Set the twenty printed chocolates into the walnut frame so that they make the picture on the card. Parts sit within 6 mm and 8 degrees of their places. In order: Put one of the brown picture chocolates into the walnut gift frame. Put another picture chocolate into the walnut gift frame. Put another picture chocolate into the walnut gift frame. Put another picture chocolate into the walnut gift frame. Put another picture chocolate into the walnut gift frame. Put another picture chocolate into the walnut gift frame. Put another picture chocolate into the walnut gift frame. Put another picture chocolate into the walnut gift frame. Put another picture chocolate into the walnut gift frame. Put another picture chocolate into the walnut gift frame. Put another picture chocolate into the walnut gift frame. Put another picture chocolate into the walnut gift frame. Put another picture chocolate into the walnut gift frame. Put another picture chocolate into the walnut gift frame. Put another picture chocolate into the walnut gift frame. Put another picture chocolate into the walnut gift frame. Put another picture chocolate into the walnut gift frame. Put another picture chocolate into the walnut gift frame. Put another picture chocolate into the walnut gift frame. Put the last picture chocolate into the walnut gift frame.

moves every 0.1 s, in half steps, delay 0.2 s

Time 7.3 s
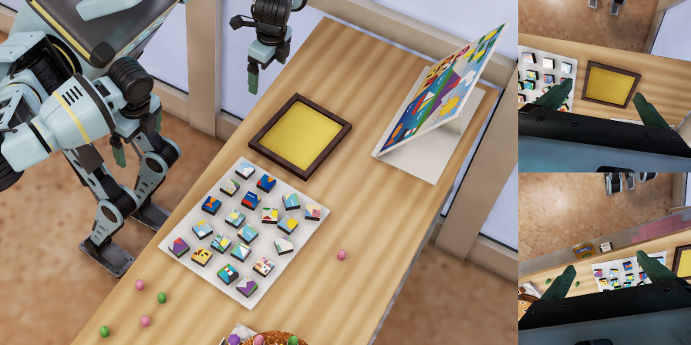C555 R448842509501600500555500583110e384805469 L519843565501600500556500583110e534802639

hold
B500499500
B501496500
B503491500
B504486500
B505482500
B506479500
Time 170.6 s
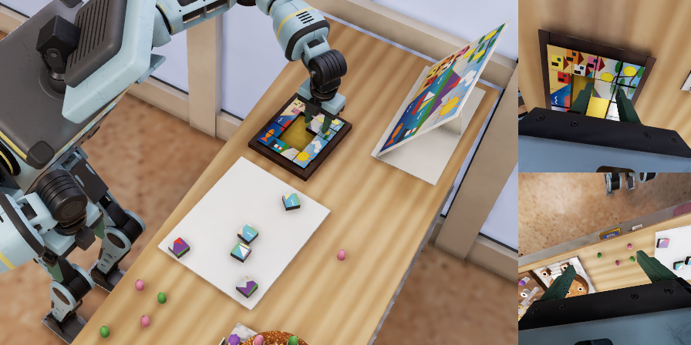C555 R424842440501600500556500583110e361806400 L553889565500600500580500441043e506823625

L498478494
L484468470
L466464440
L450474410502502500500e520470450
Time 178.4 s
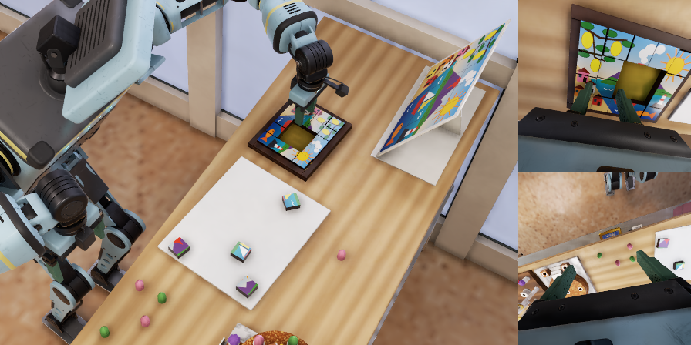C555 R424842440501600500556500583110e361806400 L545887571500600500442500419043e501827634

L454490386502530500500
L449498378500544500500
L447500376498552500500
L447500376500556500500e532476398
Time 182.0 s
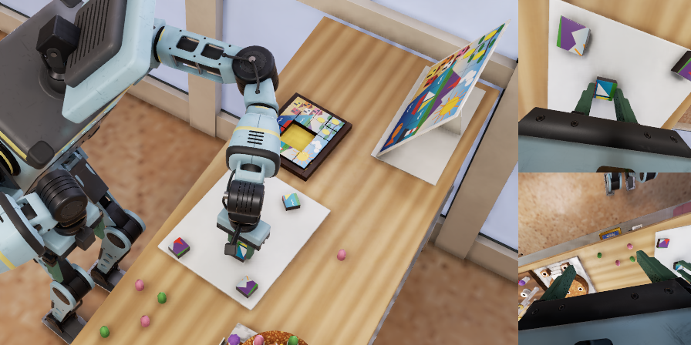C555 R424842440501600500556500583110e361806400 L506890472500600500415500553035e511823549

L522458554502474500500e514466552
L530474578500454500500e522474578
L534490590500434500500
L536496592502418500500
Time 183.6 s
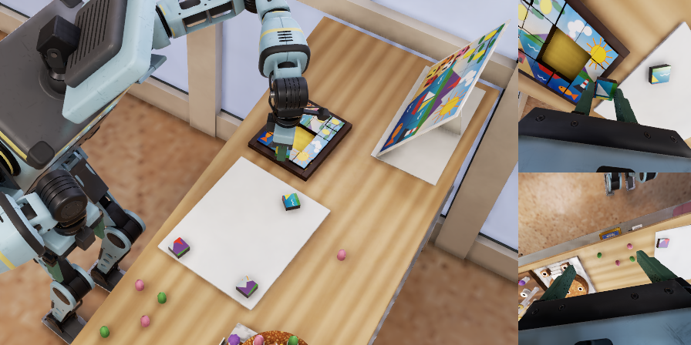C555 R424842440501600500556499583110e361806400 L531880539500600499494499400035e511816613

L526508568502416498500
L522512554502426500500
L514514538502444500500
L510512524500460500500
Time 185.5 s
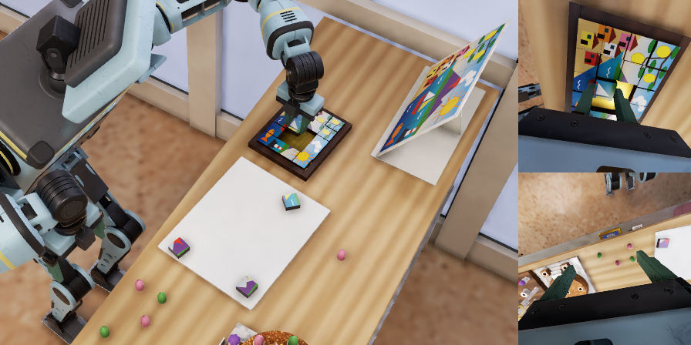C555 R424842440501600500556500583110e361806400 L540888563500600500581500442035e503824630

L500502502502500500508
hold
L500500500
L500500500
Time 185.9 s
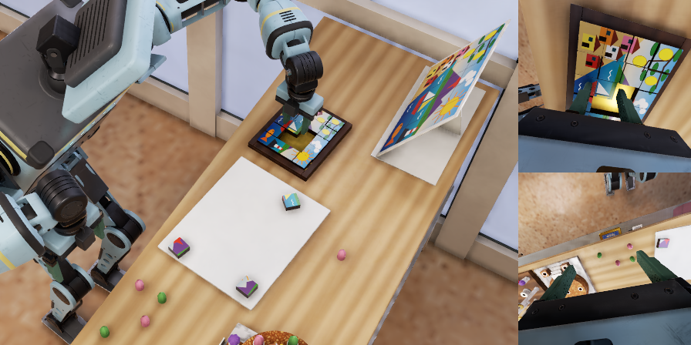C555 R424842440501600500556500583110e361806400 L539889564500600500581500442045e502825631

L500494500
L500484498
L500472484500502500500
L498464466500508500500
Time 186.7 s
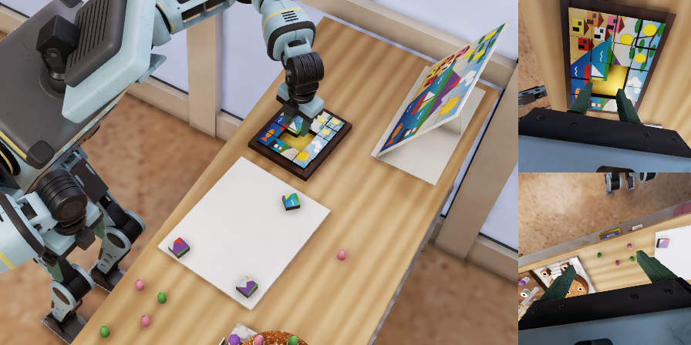C555 R424842440501600500556500583110e361806400 L539882555500600500571500430043e505821626

L494500414500600500500e528484422
L492500414498602500500e524488422
L494500414498602500500e520494424
L494502416498600500500e516496426
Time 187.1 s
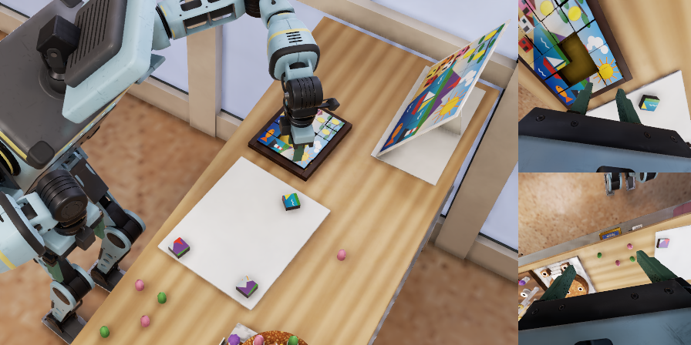C555 R424842440501600500556500583110e361806400 L538881536500600501510501401043e512818610

L494504420498600500500
L494508426498600500500
L494516438498594500500
L496518452498582500500
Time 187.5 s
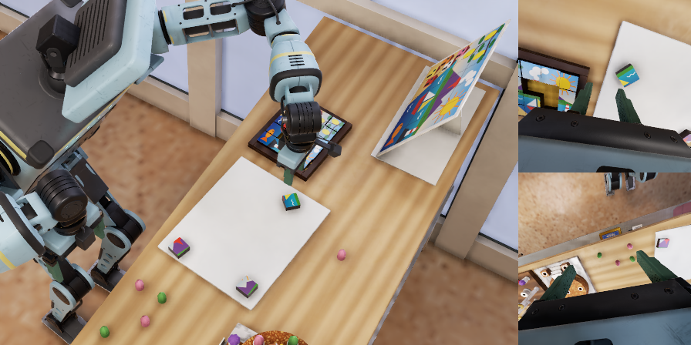C555 R424842440501600500556500583110e361806400 L537882518500600500439500421043e516817594

L498516468500564500500
L498514480500546500500e502506478
L498510490498528500500e502502490
L500504496498512500500e500498498
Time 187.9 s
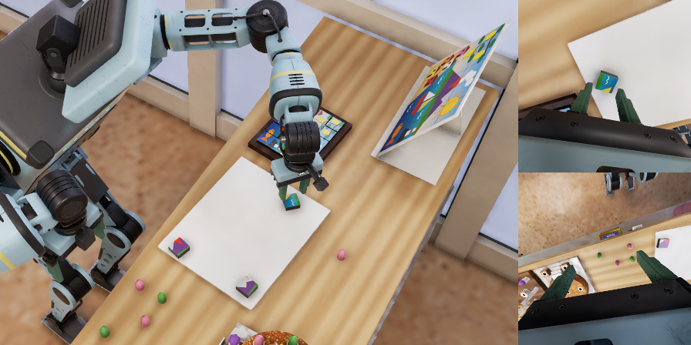C555 R424842440501600500556500583110e361806400 L536885509500600500406500466043e518821583

hold
hold
hold
hold
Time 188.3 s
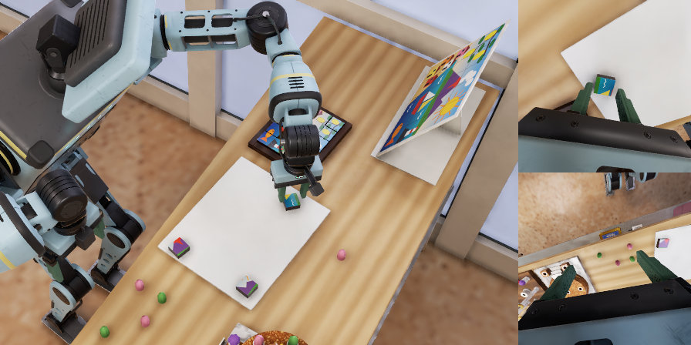C555 R424842440501600500556500583110e361806400 L536886508500600500403500475043e518821582

hold
L500508500
L500516502
L500520502
L500518500
L500512500
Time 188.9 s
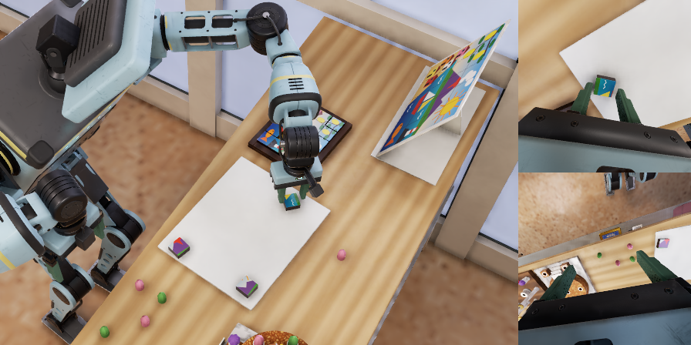C555 R424842440501600500556500583110e361806400 L536888508500600500403500474043e518821582

L500506500500498500488
hold
hold
hold
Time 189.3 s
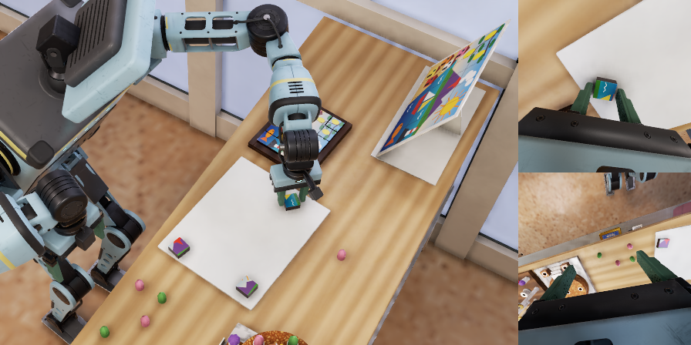C555 R424842440501600500556500583110e361806400 L536890508500600500403500474041e518823582

L500498500
L500488500
L500476504500502500500
L500458528
L500450558500506500500
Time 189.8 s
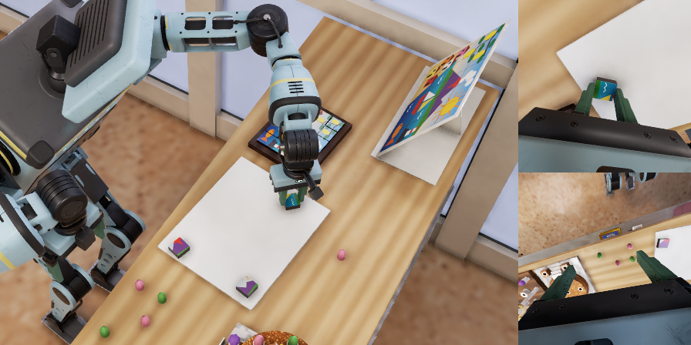C555 R424842440501600500556500583110e361806400 L536890508500600500404500473035e518822582

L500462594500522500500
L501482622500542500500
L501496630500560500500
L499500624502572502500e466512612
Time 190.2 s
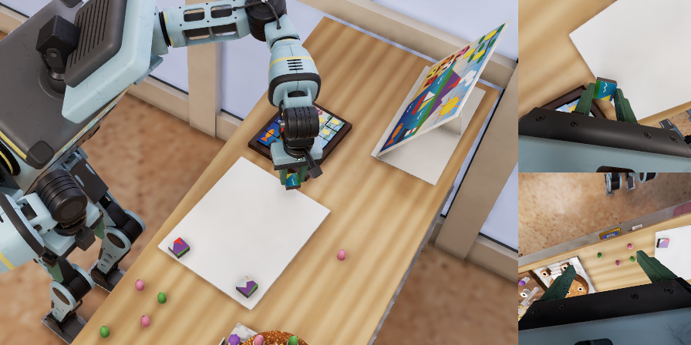C555 R424842440501600500556499583110e361806400 L536881520500600500402500481035e516819594

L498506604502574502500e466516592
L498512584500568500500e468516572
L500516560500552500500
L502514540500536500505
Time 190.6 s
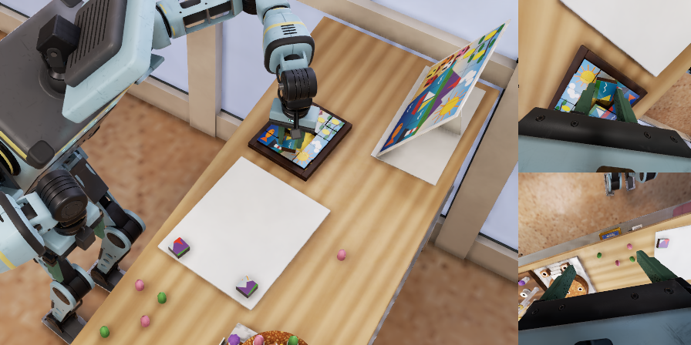C555 R424842440501600500556500583110e361806400 L535881546500600500405500531036e509823619

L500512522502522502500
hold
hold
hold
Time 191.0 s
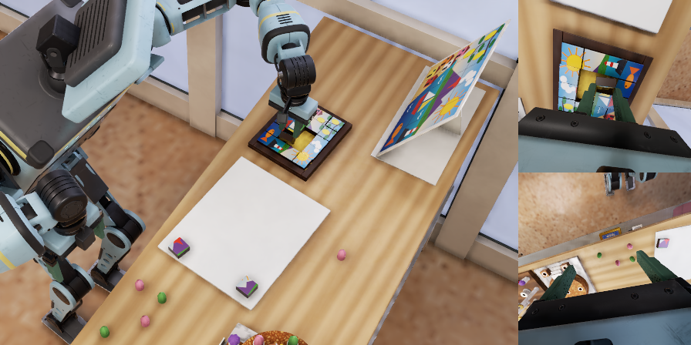C555 R424842440501600500556500583110e361806400 L535883556500600499418500557032e505825627

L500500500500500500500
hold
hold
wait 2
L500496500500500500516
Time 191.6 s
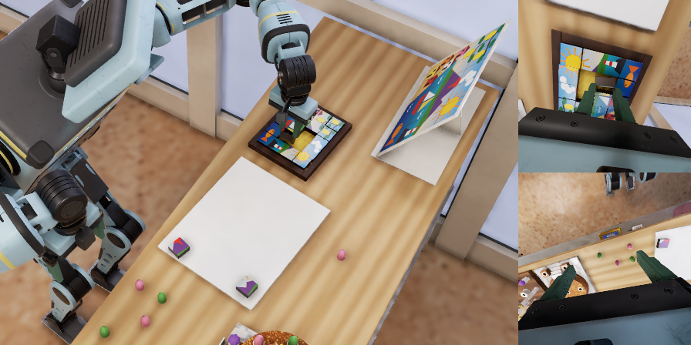C555 R424842440501600500556500583110e361806400 L535883556500600500419500558031e505825627

L500490500
L500488500
L500490500
L500494500
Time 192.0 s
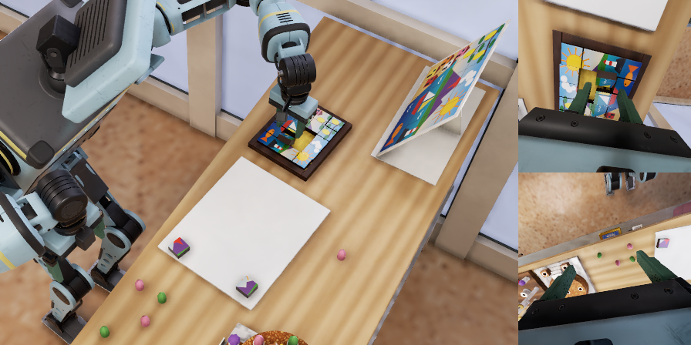C555 R424842440501600500556500583110e361806400 L535882556500600500419500558047e505825627

hold
hold
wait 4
L500502500492500508497
L500504500480500516497
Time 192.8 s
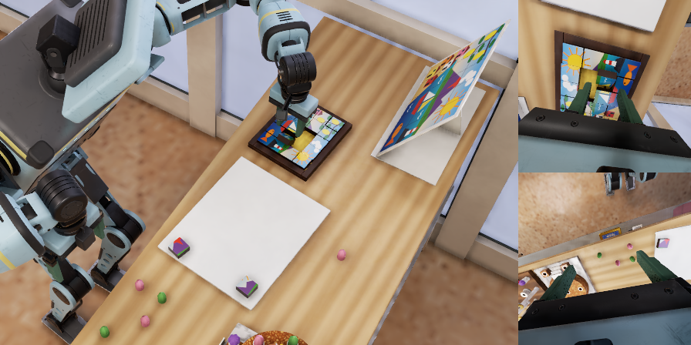C555 R424842440501600500556500583110e361806400 L535881556500600500419500558047e505825627

L502504500472500520500
L502504500468500522500
L500504500466500524500
L500504502466500526500
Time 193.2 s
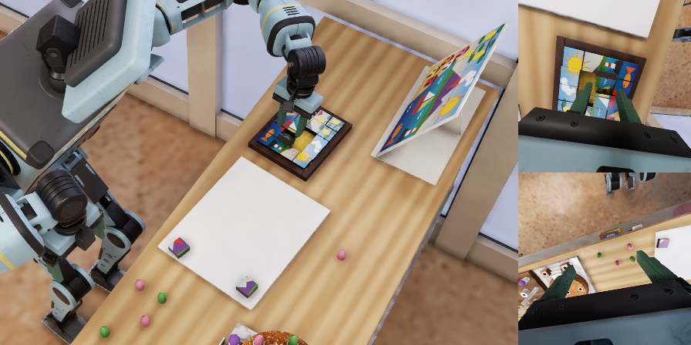C555 R424842440501600500556500583110e361806400 L535882556489598484419500558044e503827630

L500504502466500526500
L502502500466500524500
L502502500470500522500
L502502502476500518500
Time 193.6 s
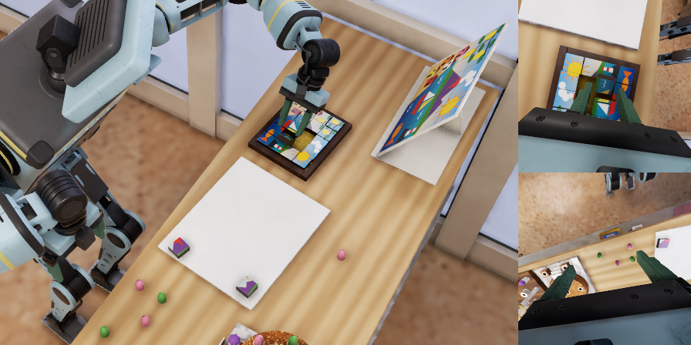C555 R424842440501600500556500583110e361806400 L535882556471587460419500559044e500830635

hold
L500500500496500502500
hold
hold
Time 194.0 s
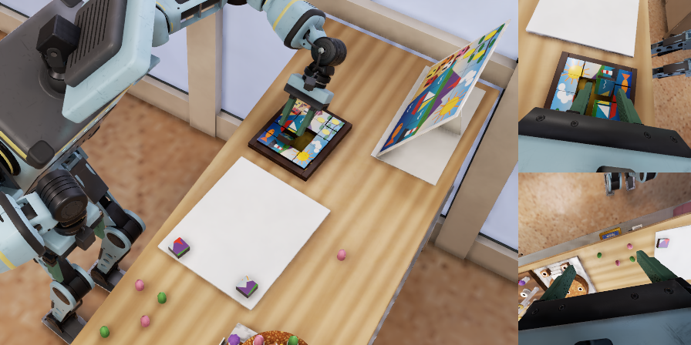C555 R424842440501600500556500583110e361806400 L535883556463577448419500559044e499832636

hold
L494506494
L490514488500500502500
L488518488
L490516488
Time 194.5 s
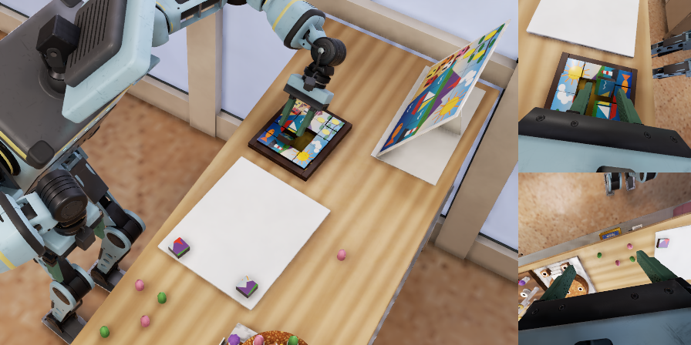C555 R424842440501600500556500583110e361806400 L535883556463577448419501559044e499832636

L492512492
L496506496
L498502498
hold
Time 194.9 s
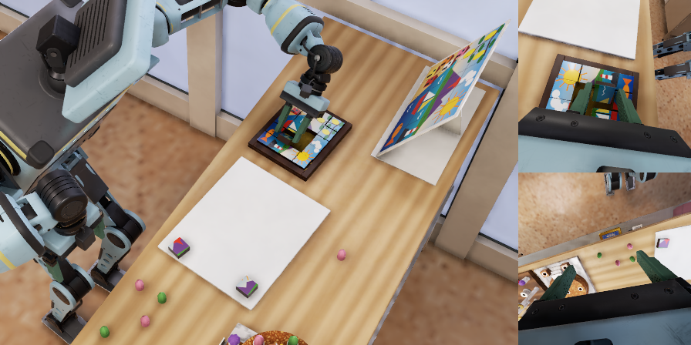C555 R424842440501600500556500583110e361806400 L533886553462576448419500559044e500833635

L500502500500500500487
hold
hold
hold
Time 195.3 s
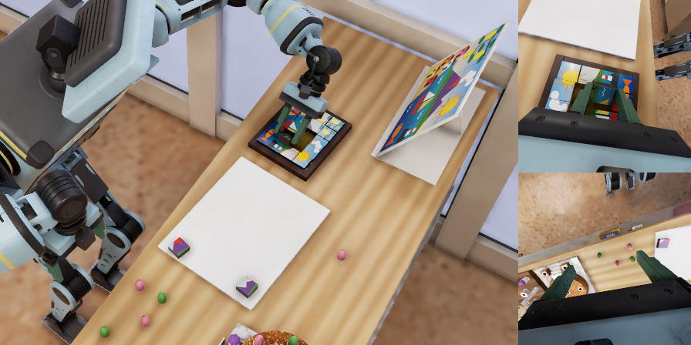C555 R424842440501600500556500583110e361806400 L533887553462576448419500559036e500833635

L500494500
L502484502
L502476502
L502474500
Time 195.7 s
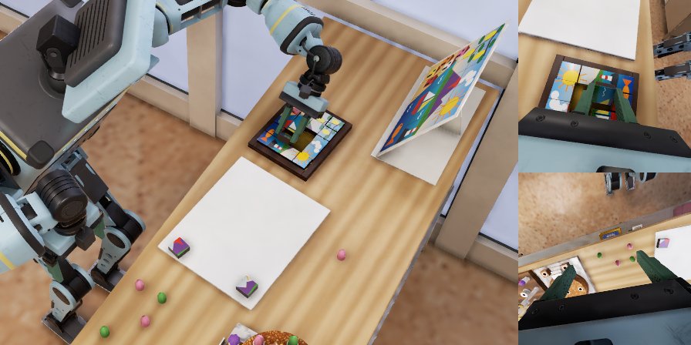C555 R424842440501600500556500583110e361806400 L533886553462576448419500559035e500833635

L500480500504500496500
L500490500514500490500e504486498
L500496500522500484500
L502498500526500480500
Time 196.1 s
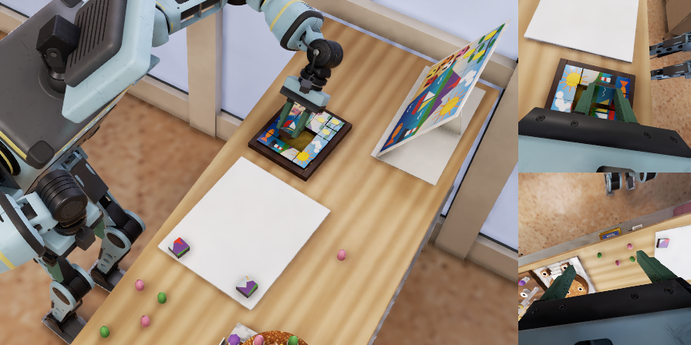C555 R424842440501600500556500583110e361806400 L533881553464579450419500559035e499832636

L500500502528500480500
L500498502526500482500
L502500502524500482500
L502504502522500482500
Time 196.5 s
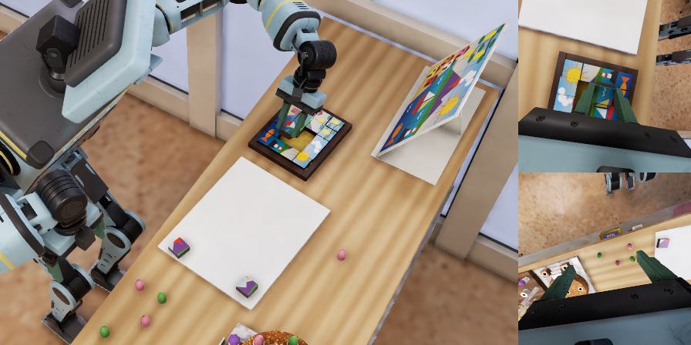C555 R424842440501600500556500583110e361806400 L533881553476591467419500558035e500829634

L500506502524500482500
L500508502526500480500
L500508502528500480500
L502506502526500482500e514482474
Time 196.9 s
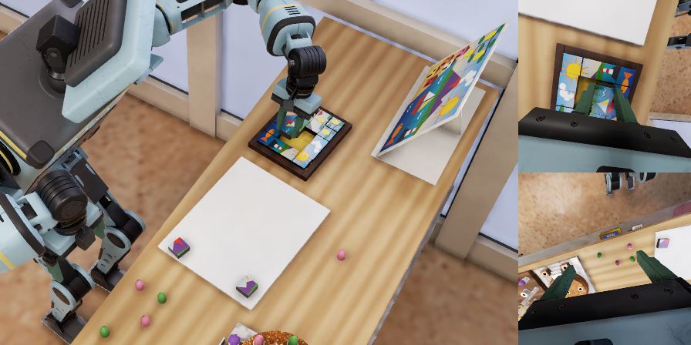C555 R424842440501600500556500583110e361806400 L533882554489598484419500558035e503828631

L502506502518500486500
L500506500
L498506502
hold
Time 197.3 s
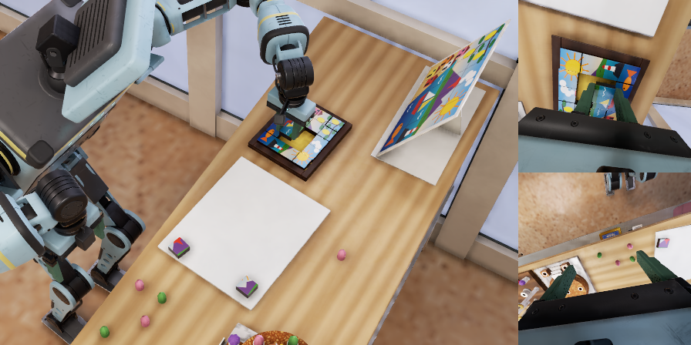C555 R424842440501600500556500583110e361806400 L534883554500600500419500558035e506825626

hold
L500500498
hold
hold
hold
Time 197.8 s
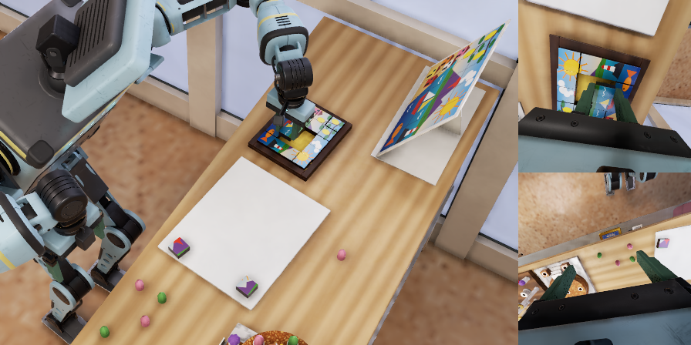C555 R424842440501600500556500583110e361806400 L533884554500600500419500558035e506825626

L500508500
L500514500
L500518500
L500518500500502500500
L496514502
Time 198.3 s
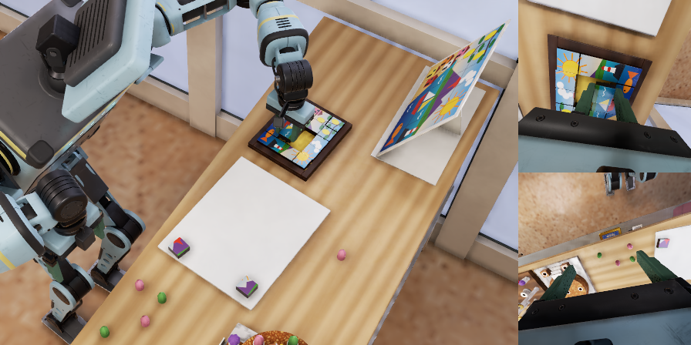C555 R424842440501600500556500583110e361806400 L533886554500600500419500558035e506825626

L494508502
L496504502
L500504502500500500510
L500502502500500500508
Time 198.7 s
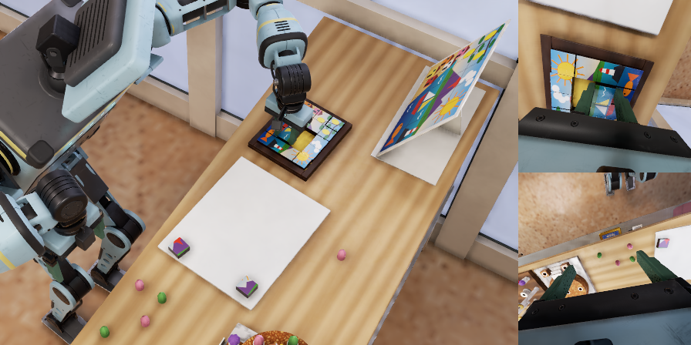C555 R424842440501600500556500583110e361806400 L533889555500600500419500559035e506826626

hold
hold
L500498498
L500490500
L500478494
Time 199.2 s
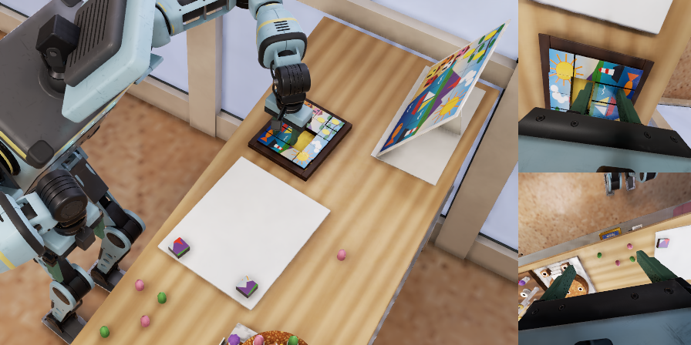C555 R424842440501600500556500583110e361806400 L533889555500600500419500559043e505826627

L492468466
L484464432
L478474400e536470416
L472488380e538468394
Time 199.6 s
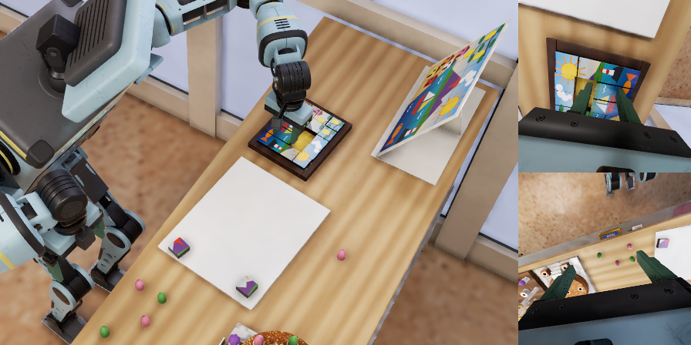C555 R424842440501600500556500583110e361806400 L532885552500600500419500559043e507825624

L469498370500502500500
L469500368500504500500
L469500368
L467500368500502500500
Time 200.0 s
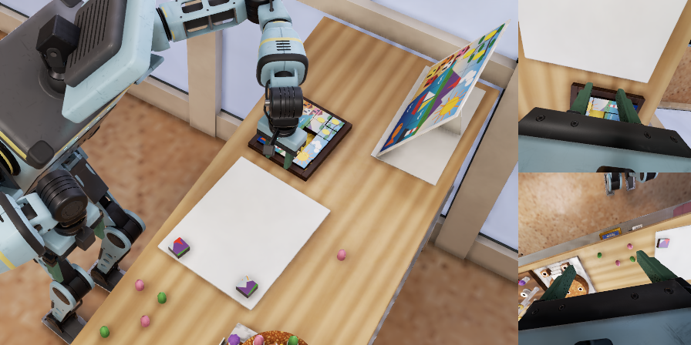C555 R424842440501600500556500583110e361806400 L527881527500600500420500559043e515819603

L467502370498504500500e493492370
L469500370498504500500
L469500370498504500500
L469502370
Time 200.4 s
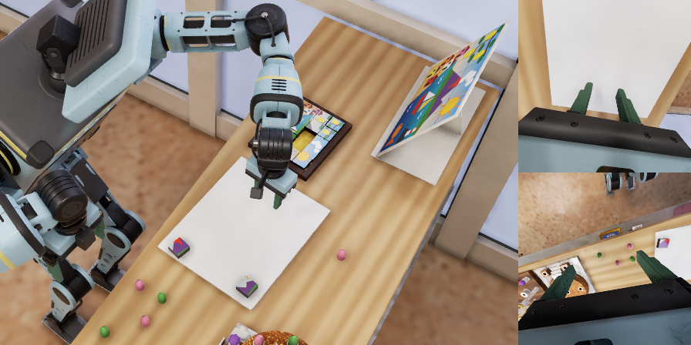C555 R424842440501600500556500583110e361806400 L520881498500600501421499561043e517818574

L471502374498504500500
L476504384
L480510404500502498500
L484516424500502498500
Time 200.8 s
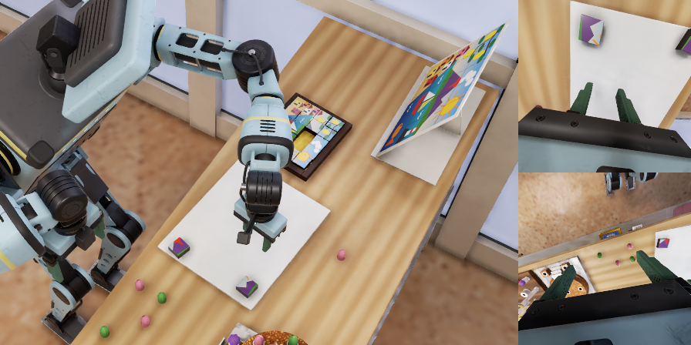C555 R424842440501600500556500583110e361806400 L514881470499600500422499563043e509820546

L490520446498502498500
L496520468498502498500
L500512484
L502506494
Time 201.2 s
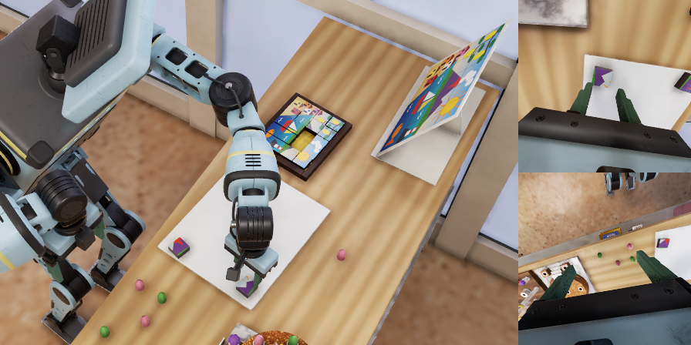C555 R424842440501600500556500583110e361806400 L510884452499600501423499564043e498825528

hold
hold
hold
hold
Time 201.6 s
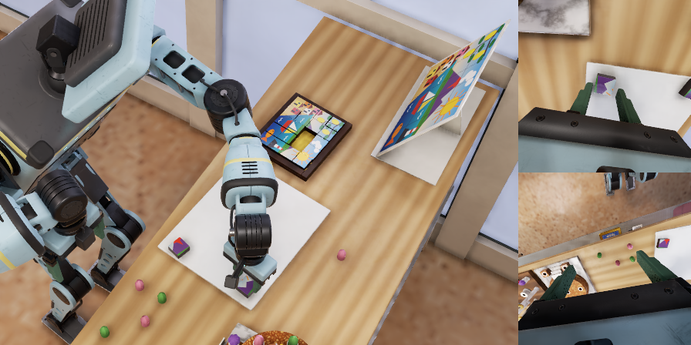C555 R424842440501600500556500583110e361806400 L510886450500600500424500565043e496827526

hold
L500508498
L500516498
L498520498500502500500
L500518500
L500512500
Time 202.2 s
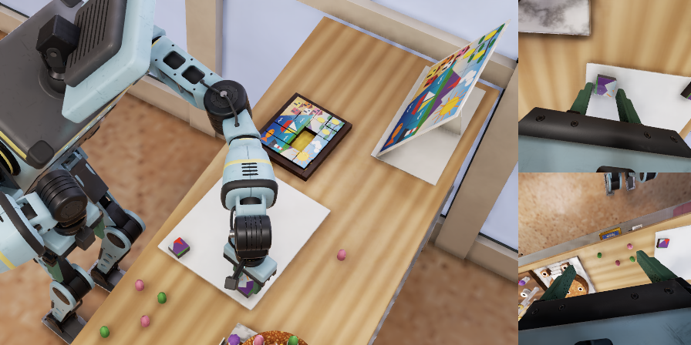C555 R424842440501600500556500583110e361806400 L510888450500600500424500565043e496828525

L500506500500500500487
hold
hold
hold
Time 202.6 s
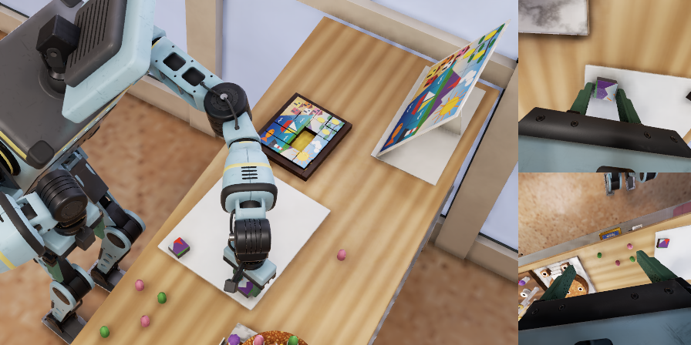C555 R424842440501600500556500583110e361806400 L510890450500600500424500565043e496829525

L500498500
L500492500
L502480502
L506462516500498500500
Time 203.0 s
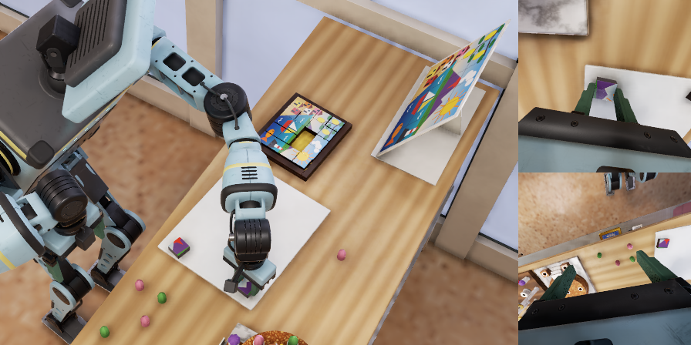C555 R424842440501600500556500583110e361806400 L510890450500600500424500565035e496829525

L510450534500492500500
L520460562500472500500
L530478588500450502500e558464586
L536490600502430502500
